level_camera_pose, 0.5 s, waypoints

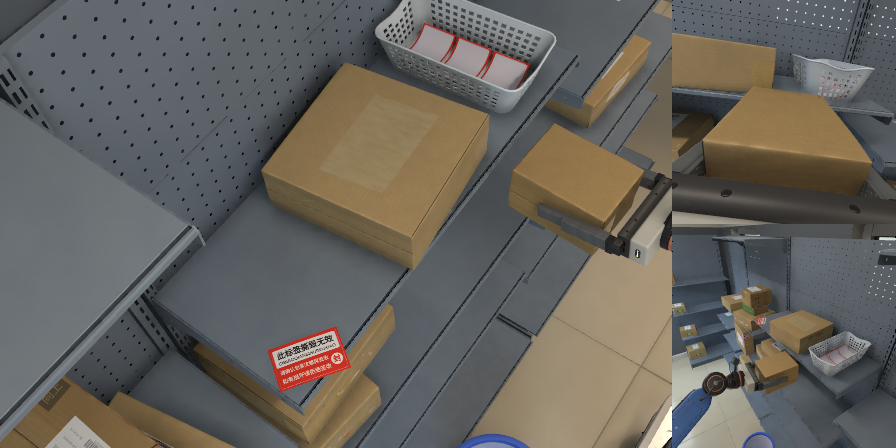R 260 1024 707, -74 18 65, 66 1 75, 119. Camera 2279, -9 84 54, 99 11 0
R565756427426518565566501575119

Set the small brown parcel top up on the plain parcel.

R551716420416517552553500585116
